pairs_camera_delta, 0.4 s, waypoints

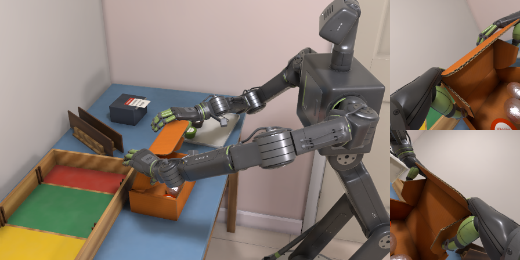R -102 17 1547, -67 74 12, -61 -45 -65, 87, tips 16 -5 124, 21 98 125, 4 97 125, -12 98 122, -27 96 107. L -163 128 1400, -25 49 84, 62 74 -25, 83, tips 15 0 125, 21 -97 125, 4 -97 125, -13 -98 121, -27 -96 107. Base. Camera 996, -1 -86 -52

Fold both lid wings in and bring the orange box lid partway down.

R: position x=+43 y=+30 z=+14 rotation rx=+1.5 ry=-3.8 rz=+2.7 grip=-3 thumb thumb_x=+1 thumb_y=+3 thumb_z=+1 index index_x=+1 index_y=-2 index_z=+1 middle middle_x=+0 middle_y=+0 middle_z=+0 ring ring_x=+0 ring_y=+0 ring_z=+0 little little_x=+0 little_y=+1 little_z=+0 | L: position x=+4 y=+29 z=+3 rotation rx=+0.0 ry=-0.7 rz=-0.4 grip=+2 thumb thumb_x=+0 thumb_y=+2 thumb_z=+0 index index_x=+0 index_y=+0 index_z=+0 middle middle_x=+0 middle_y=+0 middle_z=+0 ring ring_x=+0 ring_y=+0 ring_z=+0 little little_x=-1 little_y=-2 little_z=-1 | base forward=+0 left=+0 turn_left=+0.0
